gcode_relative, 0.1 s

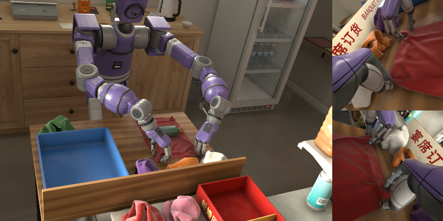R 685 11 15, 0 0 -100, 71 71 0, 29, tips 15 24 124, 21 69 126, 4 68 126, -12 69 122. L 697 189 19, 0 0 -100, -61 79 0, 0, tips 14 -39 125, 19 -50 125, 5 -48 126, -12 -46 122. Base. Camera 1686 -533 927, -75 40 -52, 38 91 16

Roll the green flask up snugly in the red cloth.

T1 G91 G1 X0.0 Y0.0 Z0.0 A0.0 B0.0 C0.0 S19.8
T1 M100 (thumb) 0.0 2.8 0.1
T1 M100 (index) 0.0 -3.0 0.0
T1 M100 (middle) 0.0 -3.1 0.0
T1 M100 (ring) 0.0 -2.5 0.0
